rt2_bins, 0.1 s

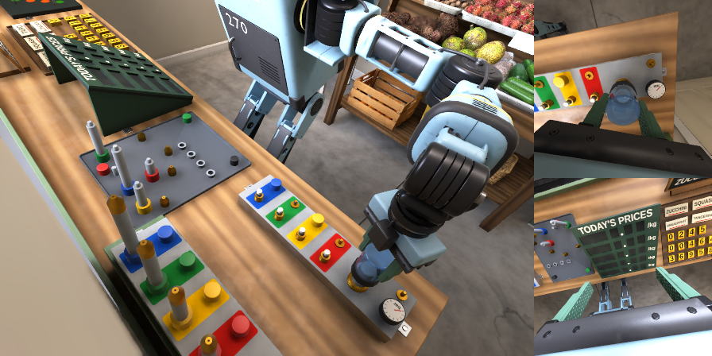R 438 -193 374, 0 0 -100, 0 -100 0, 110. L 394 666 124, 0 0 -100, 39 92 0, 49. Base. Camera 739 676 575, -53 -43 -73, -72 68 12

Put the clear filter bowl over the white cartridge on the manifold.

0 128 128 128 128 128 128 0 128 128 123 128 128 128 150 128 128 128
